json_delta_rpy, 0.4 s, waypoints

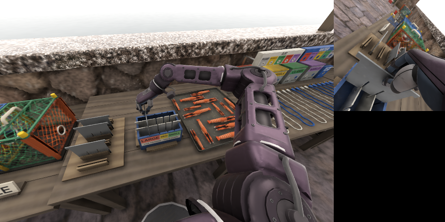R 472 -140 183, 1 9 -100, 33 94 9, 0, tips 12 34 103, 20 42 105, 5 44 104, -8 36 47, -19 35 43. Base. Head -31 44. Camera 122 -44 529, 62 -37 -69, -51 -86 0

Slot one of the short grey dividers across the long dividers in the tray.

{"arm": {"position": {"x": 0.2, "y": -0.3, "z": -41.6}, "thumb": {"thumb_x": 6.7, "thumb_y": 36.7, "thumb_z": -24.9}, "index": {"index_x": -6.7, "index_y": -22.0, "index_z": -14.0}, "middle": {"middle_x": -2.1, "middle_y": -18.0, "middle_z": -12.1}, "ring": {"ring_x": -0.1, "ring_y": 0.2, "ring_z": -0.1}, "little": {"little_x": 0.5, "little_y": -0.8, "little_z": 0.7}}, "base": {"forward": 0.1, "left": -0.2, "turn_left": 0.0}}
